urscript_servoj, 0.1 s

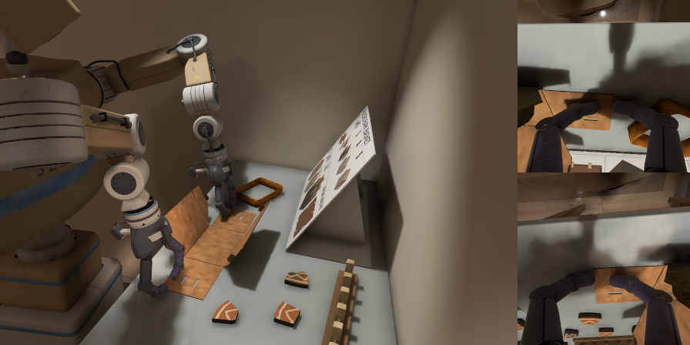R joints 114 16 -112 123 -72 -8 120, 381 -160 2, 28 -2 -96, 26 96 6, 18, tips 0 -20 132, 0 15 130. L joints 116 16 -119 106 -57 -1 82, 447 136 2, 27 -9 -96, 12 99 -6, 18, tips 0 20 131, 0 -15 131. Torso joints 371. Base. Camera 576 -675 495, -6 91 -41, 99 9 6
servoj([1.9908, 0.2866, -1.9463, 2.1411, -1.2536, -0.1351, 2.0908]) # right
rq_move(218) # right
set_thumb([0.000, -0.020, 0.132]) # right
set_index([0.000, 0.015, 0.130]) # right
servoj([2.0259, 0.2810, -2.0821, 1.8444, -0.9891, -0.0159, 1.4258]) # left
rq_move(218) # left
set_thumb([0.000, 0.020, 0.131]) # left
set_index([0.000, -0.015, 0.131]) # left
set_torso([0.371])
set_base([0.000, 0.000, 0.0000])

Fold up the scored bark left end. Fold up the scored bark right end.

servoj([2.0107, 0.2834, -1.9431, 2.1446, -1.2446, -0.1199, 2.0978]) # right
rq_move(248) # right
set_thumb([0.000, -0.013, 0.130]) # right
servoj([2.0397, 0.2814, -2.0690, 1.8525, -0.9959, -0.0038, 1.4357]) # left
rq_move(249) # left
set_thumb([0.000, 0.013, 0.130]) # left
set_index([0.000, -0.015, 0.130]) # left
set_base([0.000, 0.000, 0.0001])
